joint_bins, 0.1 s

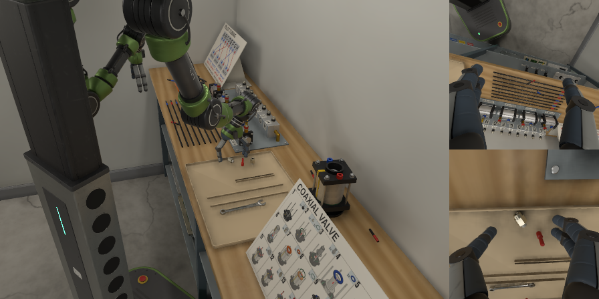R joints -9 21 57 22 -109 42, 508 -120 899, 0 -7 -100, 86 -51 3, 91, tips 0 -55 145, 12 54 146, -12 53 146. L joints 7 -6 131 -34 -99 -135, 414 321 1136, 0 0 -100, 42 91 0, 126, tips 0 75 145, 12 -74 147, -12 -74 147. Torso joints 830. Base. Camera -518 -900 1780, 65 52 -55, 63 -78 1

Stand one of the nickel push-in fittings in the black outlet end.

128 129 126 128 129 127 141 128 131 126 128 125 125 128 125 125 128 128 128 128 128 128 255 128 128 128 128 128 128 128 128 128 128 128 128 128
